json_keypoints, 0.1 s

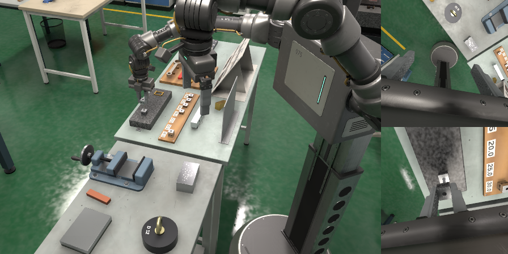R 557 -570 973, 0 0 -100, -79 62 0, 24. L 567 126 1442, 0 0 -100, 0 -100 0, 110. Base. Camera 824 780 1914, -27 -73 -63, -94 35 1
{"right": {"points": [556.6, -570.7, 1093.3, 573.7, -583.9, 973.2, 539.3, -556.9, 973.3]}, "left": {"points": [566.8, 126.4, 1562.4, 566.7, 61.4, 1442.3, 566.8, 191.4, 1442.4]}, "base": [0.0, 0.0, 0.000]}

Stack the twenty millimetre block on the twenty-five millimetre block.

{"right": {"points": [555.0, -572.2, 1073.0, 570.5, -582.7, 952.9, 540.9, -559.4, 953.0]}, "left": {"points": [566.4, 126.4, 1562.5, 566.3, 61.4, 1442.5, 566.4, 191.4, 1442.6]}}
